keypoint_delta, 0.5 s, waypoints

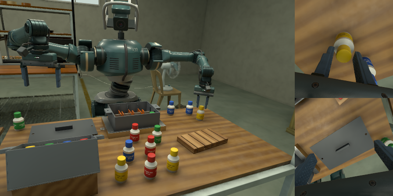R -407 218 758, -1 100 0, -100 -1 -9, 110. L 350 400 1097, 1 100 1, -95 0 32, 37. Base. Camera 492, 2 32 95, 100 -6 0

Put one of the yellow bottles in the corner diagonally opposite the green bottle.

R500500500 L501505501513499494483500504 B500500500
